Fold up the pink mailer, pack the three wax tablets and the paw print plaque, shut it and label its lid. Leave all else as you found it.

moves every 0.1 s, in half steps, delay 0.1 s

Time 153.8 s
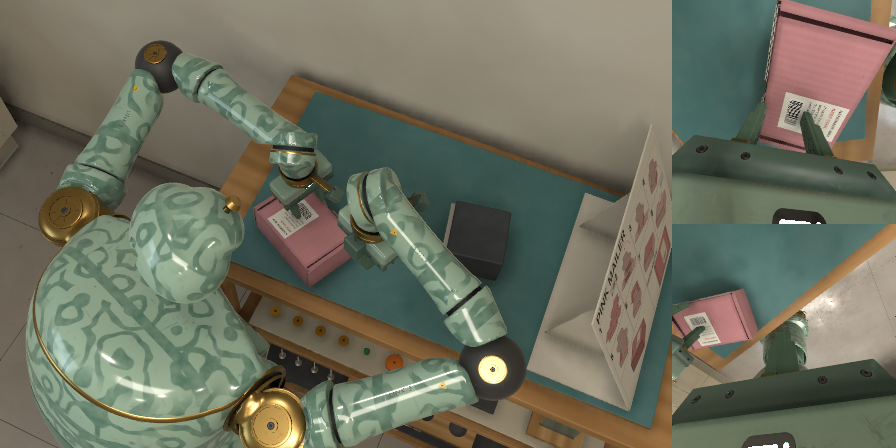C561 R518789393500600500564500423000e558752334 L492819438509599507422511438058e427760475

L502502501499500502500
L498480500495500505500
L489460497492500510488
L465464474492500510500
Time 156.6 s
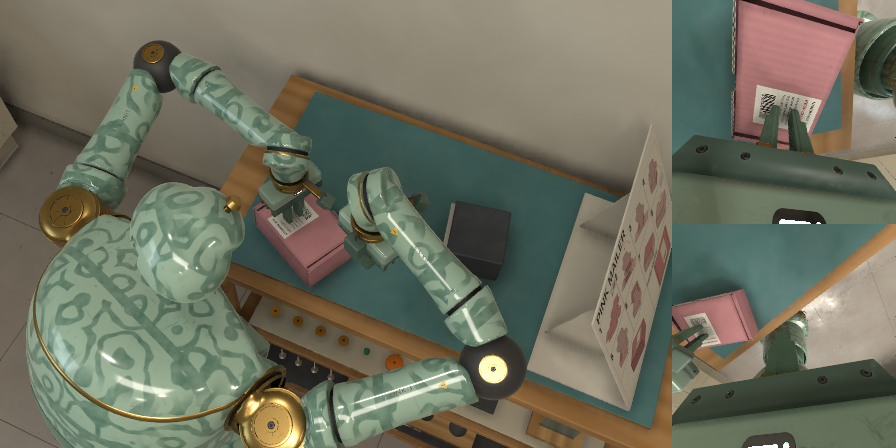C561 R518789393500600500564500423000e558752335 L484819432500600500422500438014e426761476

R498498499500500498540 L500446498
L500424498
R500498500500500500500 L498404500500500500526
L498402499
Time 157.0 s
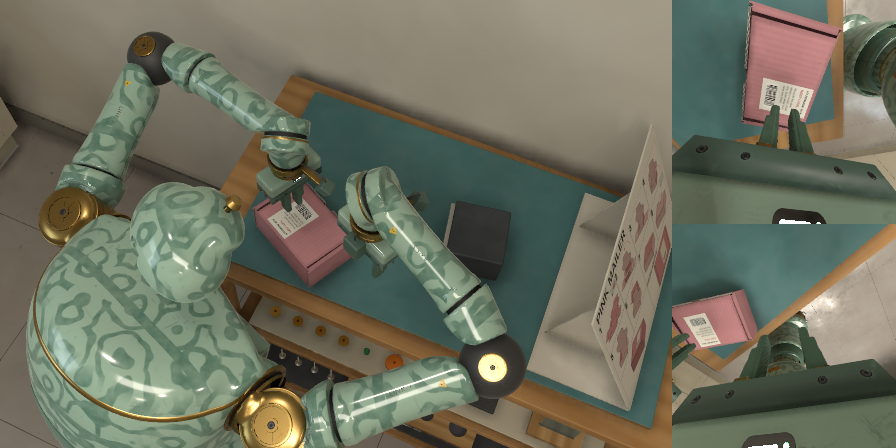C561 R518789393500600500564500423040e557751335 L484806432500600500422500438014e424754475

L500414498
L500450498
hold
hold
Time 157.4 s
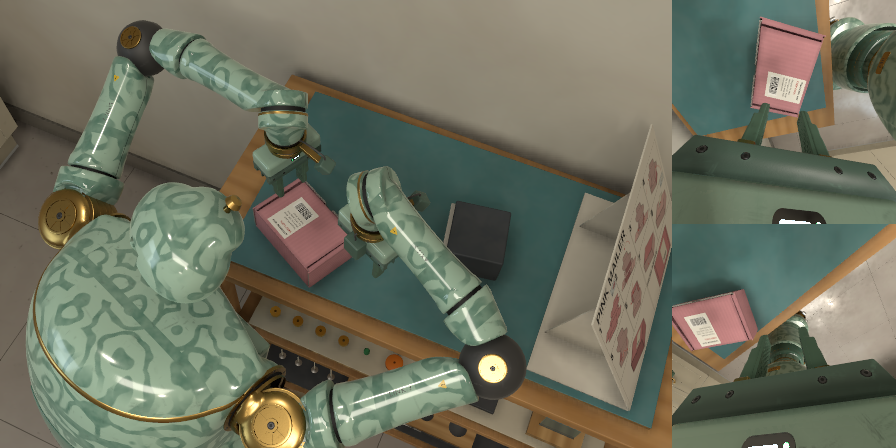C561 R518789393500600500564500423040e557751335 L484792432500600500422500438040e423744472

L500500500
R498500499
hold
hold
hold
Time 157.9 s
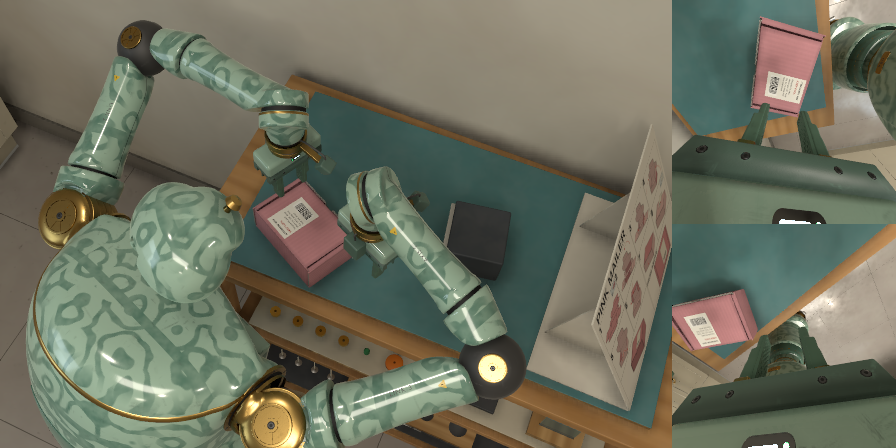C561 R518789393500600500564500423040e557752335 L484792432500600500422500438040e423744472

hold
hold
hold
hold
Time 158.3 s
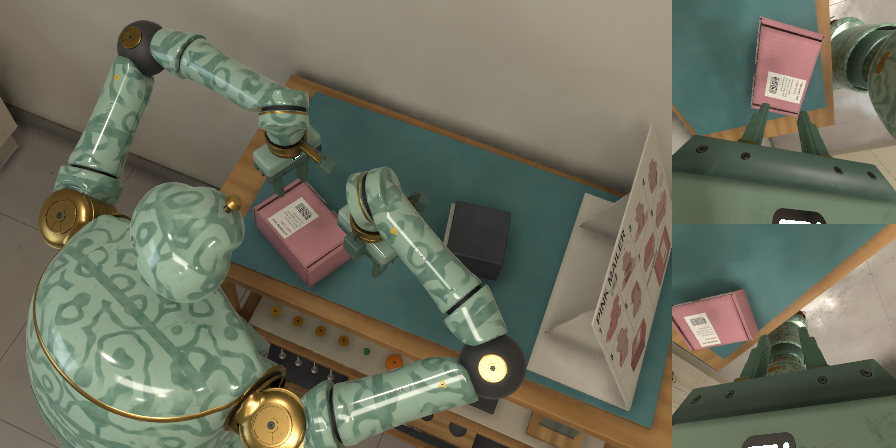C561 R518789393500600500564500423040e557752335 L484792432500600500422500438040e423744472

hold
hold
hold
hold
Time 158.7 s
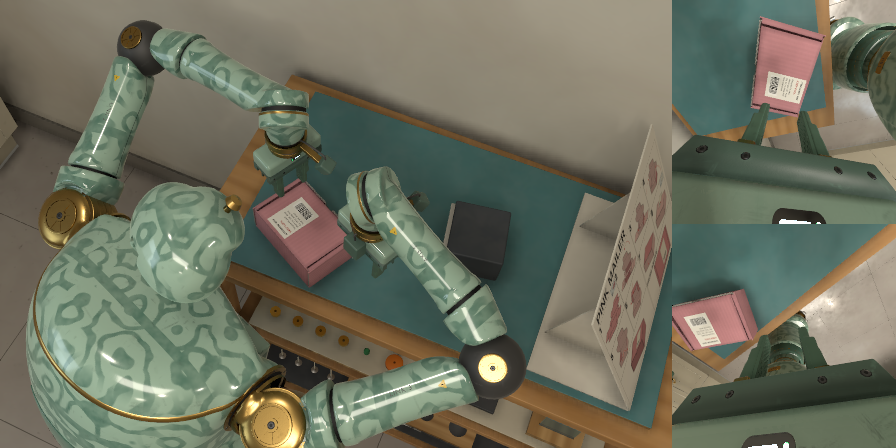C561 R518789393500600500564500423040e557752335 L484792432500600500422500438040e423744472

done
